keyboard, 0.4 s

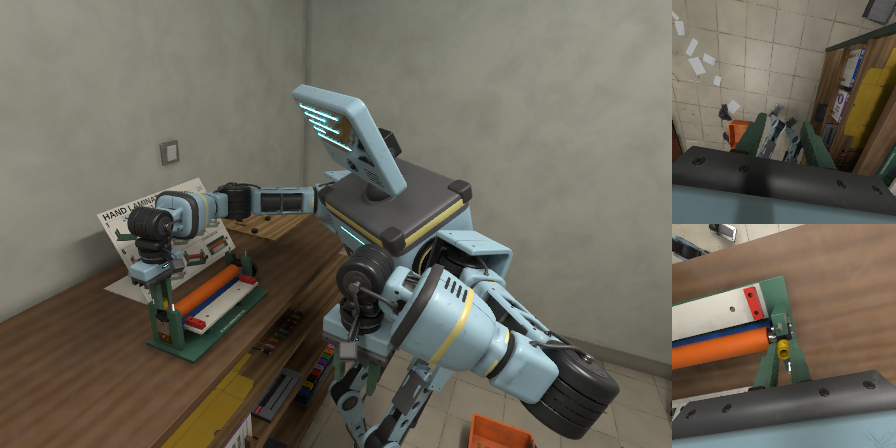R -391 573 773, 0 100 0, -39 0 -92, 15. L 59 499 481, 0 100 0, -87 0 49, 48. Base. Camera 719, 2 41 91, 100 -5 0

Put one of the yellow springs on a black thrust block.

R> f7 x15
